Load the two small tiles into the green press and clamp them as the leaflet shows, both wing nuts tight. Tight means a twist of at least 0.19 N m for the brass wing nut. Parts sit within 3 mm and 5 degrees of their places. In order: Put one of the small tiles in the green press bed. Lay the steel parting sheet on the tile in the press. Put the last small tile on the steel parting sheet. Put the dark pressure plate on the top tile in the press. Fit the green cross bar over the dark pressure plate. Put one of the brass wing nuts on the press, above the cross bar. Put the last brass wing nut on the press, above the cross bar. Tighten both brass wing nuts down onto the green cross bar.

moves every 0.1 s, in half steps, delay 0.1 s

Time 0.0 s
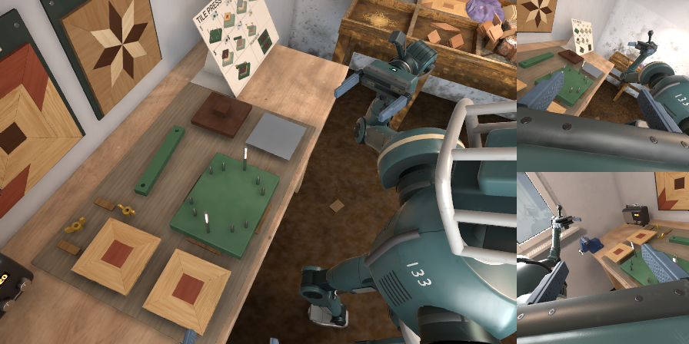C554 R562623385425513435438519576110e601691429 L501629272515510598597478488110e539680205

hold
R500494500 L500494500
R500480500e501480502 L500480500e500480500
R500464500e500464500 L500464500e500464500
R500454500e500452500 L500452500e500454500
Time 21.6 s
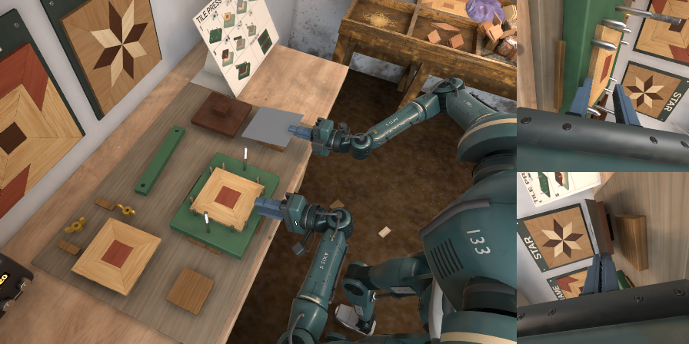C554 R537690428412520543518598492001e650659436 L513692360413532538471405512036e532675270

R488408473501500502500 L482428471499498498520
R476412452 L448428462498498496500
R466428434500498500500e437510497 L426446457498498496511
R459450420499498498500e417522491 L410472451498498496500
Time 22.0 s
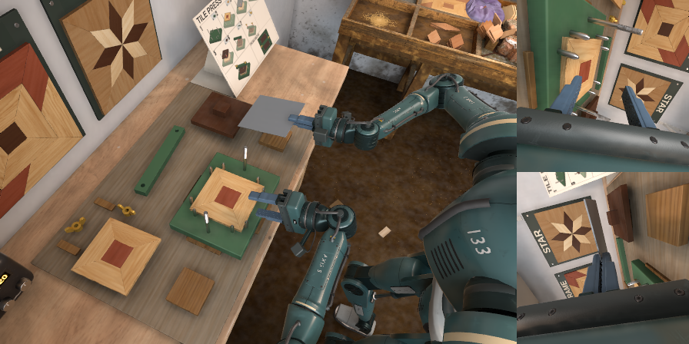C554 R534673420413521544519598491001e646655437 L507679353413533537469406513065e528669265

R454464413499498498500e404530482 L404492447498500496511
R454474407499496498500 L401506446498500496500
R455474409499496498500 L401512446498498496514
R455476409499498498500 L404516447498498496500
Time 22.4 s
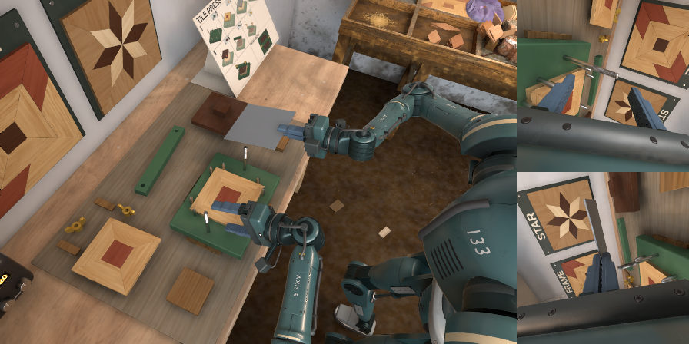C554 R523665400413525542523597490001e621663431 L484678341414537536466407514089e525662247

R453478409499498498500 L404514447500498496509
R454478407499496498500e402506443 L403516445498498495500e502474455
R455480409 L405518444498498495511e501476464
R455484410500498500500 L406522448e503482472
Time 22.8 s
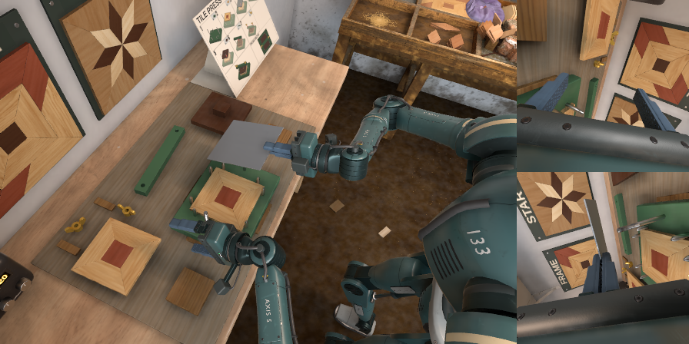C554 R513661380413528541526596489001e600665419 L464681330415540534463408514107e526657238

R457496414499498498500 L412528450498500496503
R465518428497498499500 L428532458
R474544446497498499500 L449528470499500498500
R487566471500498500500 L474518485
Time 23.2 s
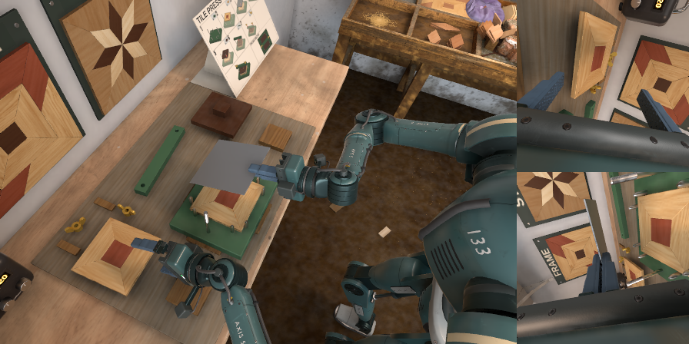C554 R506663366413530540528595488001e590666409 L449687321416542534461409515110e526656235

R495570489
R500564500
R501546502
R500522500
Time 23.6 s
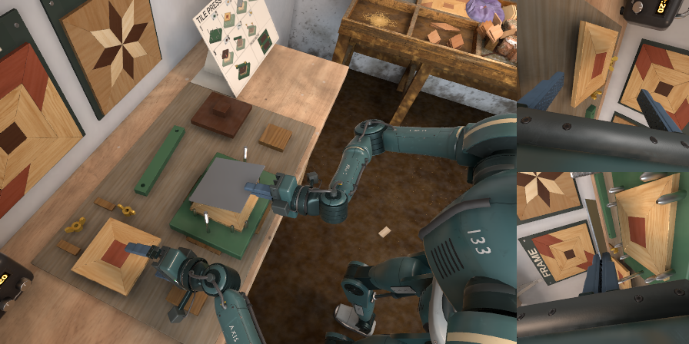C554 R504677364413530539528595488001e591672405 L447688320416542534461409515110e526656235

R502506499
hold
hold
R504516498501502502500 L493506503502500504500
R505536498e505512496 L483512506503500507500
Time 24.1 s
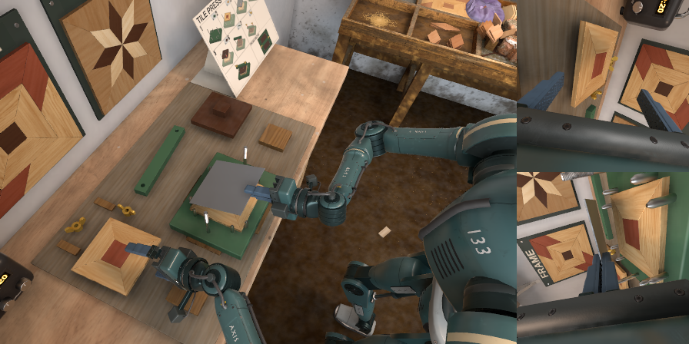C554 R505679364413531539528595488001e592673405 L447688320416542534461409515110e526656235

R504544498501502502500e506512495 L474518510505500511500
R498536501500502500510 L471516513507500515500
R498520501500500500508 L471512513507500516500
R500508500 L473504512507500515500
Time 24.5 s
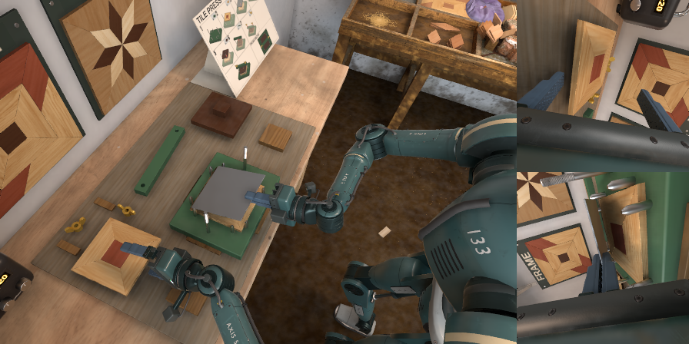C554 R505687363414530540528595488006e593676404 L442691322413534535468406512110e527660239

L475498509505500511500
R500502500500500500508 L482498508504500509460
R498504501 L489500505501500506460
R495508502500500500517 L496502502499500503460
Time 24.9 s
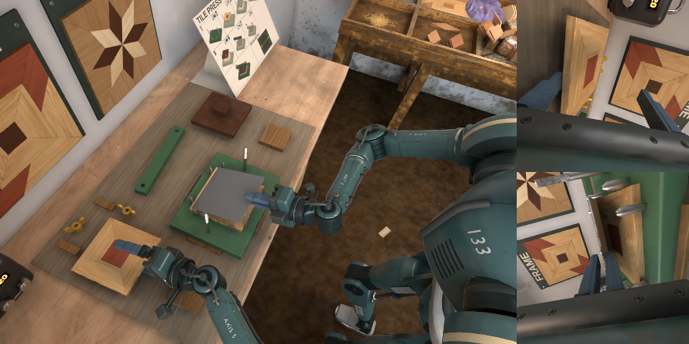C554 R505688364414530540528595488012e594676404 L437692324410525536476403508109e527664244

R495514502 L497498499500500500460
R498520501500500500506 L500498500500500500460
R511516495 L500498500500500500460
R520508491 L500500500500500500460
